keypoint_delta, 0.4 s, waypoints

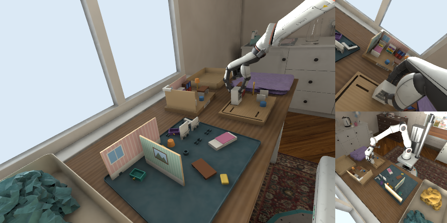R 309 380 865, -4 100 0, -76 -3 64, 27, tips 20 41 176, 33 89 178, 9 91 178, -14 61 79, -31 60 72. Base. Camera 486, -7 47 88, 99 14 0

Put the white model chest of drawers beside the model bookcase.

R500507499488500511511501492t501513497i500493498m499495498r500500500l501499500 B500500500
